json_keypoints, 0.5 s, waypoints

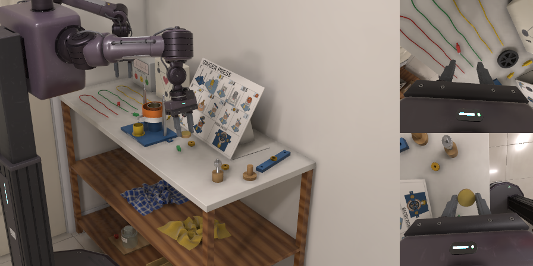R 394 -319 146, -2 -25 -97, -99 10 0, 40. L 547 308 152, 0 0 -100, 64 -77 0, 48. Base. Camera -760 -1754 1040, 58 68 -44, 76 -65 0
{"right": {"points": [397.1, -289.5, 262.5, 424.4, -322.1, 146.3, 364.3, -316.0, 146.2]}, "left": {"points": [547.4, 307.8, 271.5, 568.9, 281.3, 151.5, 525.5, 334.1, 151.6]}, "base": [0.0, 0.0, 0.000]}

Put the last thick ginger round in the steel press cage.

{"right": {"points": [427.4, -138.5, 327.9, 467.0, -152.0, 211.5, 413.3, -177.8, 211.5]}, "left": {"points": [547.4, 308.5, 270.9, 568.7, 282.2, 150.9, 525.3, 335.0, 151.0]}}
